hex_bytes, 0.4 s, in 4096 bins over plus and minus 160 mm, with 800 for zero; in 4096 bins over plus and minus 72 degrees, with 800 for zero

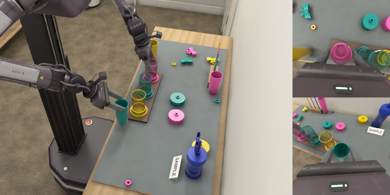R -101 862 828, 74 65 14, 19 0 -98, 55. L 31 906 1134, 34 94 -5, -17 1 -99, 73. Base. Camera 1823, 0 71 71, 100 -1 0

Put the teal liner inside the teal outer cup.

A5D4F16218E67DD7339808028037F3800800800569800800800
